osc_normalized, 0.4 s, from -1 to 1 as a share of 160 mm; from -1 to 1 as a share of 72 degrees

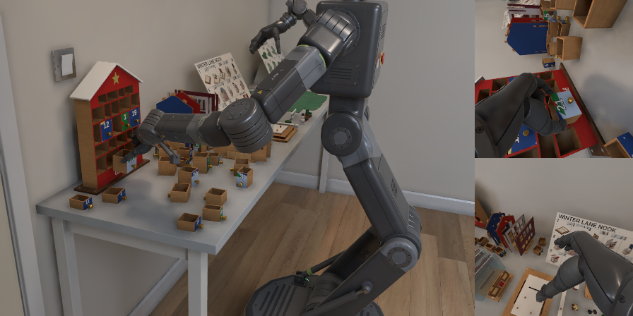R 383 -461 337, 0 50 -87, 100 0 0, 96, tips 15 -12 123, 21 106 124, 4 106 125, -13 107 122, -28 104 102. L 564 282 95, 76 5 -65, -7 100 0, 36, tips 15 -11 124, 14 -80 125, 7 -45 63, -10 -42 56, -22 -41 51. Base. Camera -179 1388 587, 32 -88 -35, -94 -35 3

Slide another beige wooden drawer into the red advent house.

[-0.001, -0.001, 0.000, 0.000, 0.000, 0.000, -1.00, 0.000, 0.000, 0.000, 0.000, 0.000, 0.000, 0.000, 0.000, 0.000, 0.000, 0.000, 0.000, 0.000, 0.000, 0.000, 0.030, -0.004, 0.003, 0.000, 0.000, 0.000, 0.56, -0.010, 0.003, 0.000, 0.000, 0.000, 0.000, 0.000, 0.000, 0.000, -0.001, -0.007, 0.000, 0.000, 0.000, 0.000, 0.000, 0.000, 0.000]
